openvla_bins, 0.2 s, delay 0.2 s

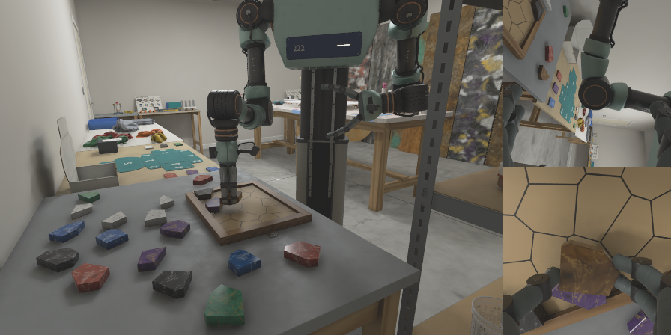R -59 70 767, 3 96 27, 8 27 -96, 51, tips 0 -35 145, 12 33 146, -12 34 146. L 235 -170 870, -95 9 31, -16 -97 -19, 126, tips 0 75 145, 12 -74 147, -12 -74 147. Base. Camera 328, -3 -96 -27

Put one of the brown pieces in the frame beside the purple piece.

128 130 129 128 130 128 74 128 128 128 128 128 128 128 128 128 128 128 128 128 128 128 255 128 128 128 128 128 128 128 128 128 128 128 128
